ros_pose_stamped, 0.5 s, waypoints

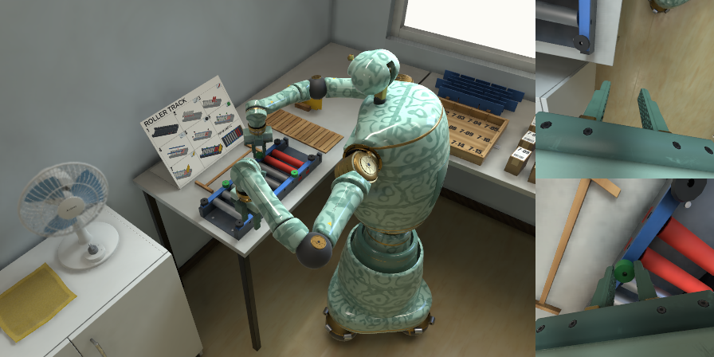R 548 37 874, 0 0 -100, -84 -54 0, 27. L 360 439 973, 1 0 -100, -97 25 -1, 41. Base. Camera -135 1190 1998, 36 -63 -69, -89 -45 -5
right_pose: {position: {x: 0.5480, y: 0.0375, z: 0.8738}, orientation: {x: -0.878, y: 0.479, z: 0.000, w: 0.001}}
right_gripper: {position: 0.0268}
left_pose: {position: {x: 0.3603, y: 0.4394, z: 0.9734}, orientation: {x: -0.611, y: 0.792, z: -0.003, w: 0.003}}
left_gripper: {position: 0.0413}
base: {forward: 0.0000, left: 0.0000, turn_left: 0.000}

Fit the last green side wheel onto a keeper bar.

right_pose: {position: {x: 0.5482, y: 0.0379, z: 0.8655}, orientation: {x: -0.878, y: 0.478, z: 0.000, w: 0.001}}
right_gripper: {position: 0.0438}
left_pose: {position: {x: 0.3602, y: 0.4394, z: 0.9735}, orientation: {x: -0.611, y: 0.792, z: -0.003, w: 0.003}}
